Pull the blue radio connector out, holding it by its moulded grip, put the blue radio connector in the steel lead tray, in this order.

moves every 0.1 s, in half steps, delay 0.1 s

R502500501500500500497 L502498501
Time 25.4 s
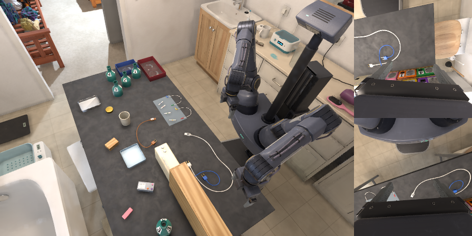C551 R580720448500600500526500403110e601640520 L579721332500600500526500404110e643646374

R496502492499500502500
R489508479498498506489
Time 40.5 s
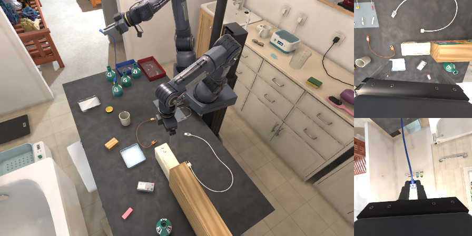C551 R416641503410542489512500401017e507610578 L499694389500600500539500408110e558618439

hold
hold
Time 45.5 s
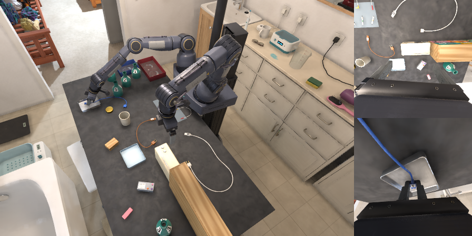C551 R359771499450587494512500401017e445684544 L499694389500600500539500408110e558618438

hold
hold
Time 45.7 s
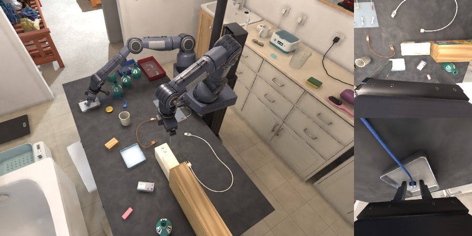C551 R359771499451587494512500401040e445684544 L499694389500600500539500408110e558618438

hold
R503496502
R506482502
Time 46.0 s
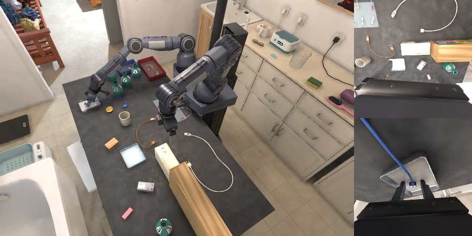C551 R359771499450587494512500401040e445684544 L499694389500600500539500408110e558618438

R509464502
R515440504
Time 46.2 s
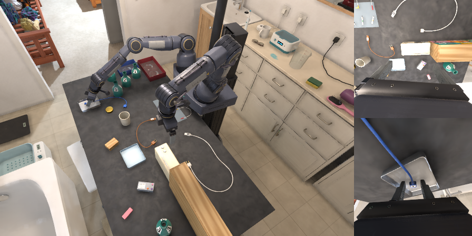C551 R360770499450587494512500401040e445682544 L499694389500600500539500408110e558618438

R521420506e507434520
R521408506
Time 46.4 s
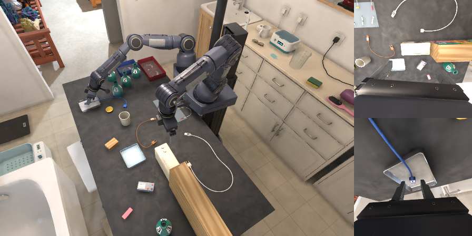C551 R361764499450587494512500401040e445676545 L499694389500600500539500408110e558618438

R522410504
R518430503
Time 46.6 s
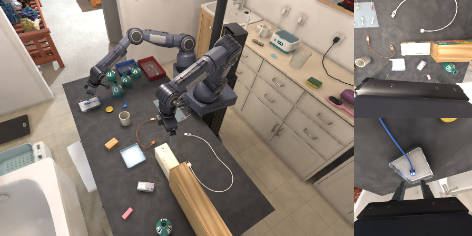C551 R363754500450586494512500401040e447668548 L500694389500600500539500408110e558618438

R512454501
R506476502
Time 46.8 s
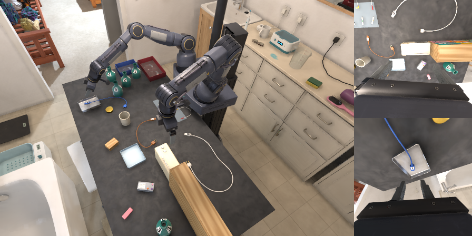C551 R365746500450586494512500401040e449662550 L500694389500600500539500408110e558618438

R503492502
hold
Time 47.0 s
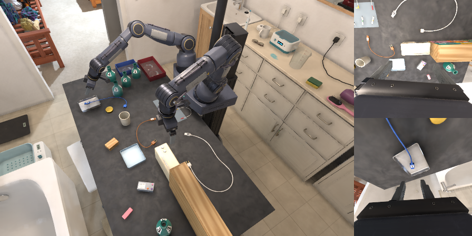C551 R365744500450587494512500401040e449660550 L500694389500600500539500408110e558618438

hold
hold
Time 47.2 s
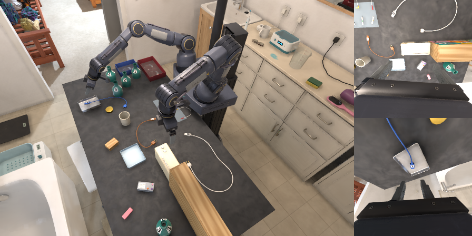C551 R366744500450587494512500401040e449660550 L499694389500600500539500408110e558618438

hold
hold
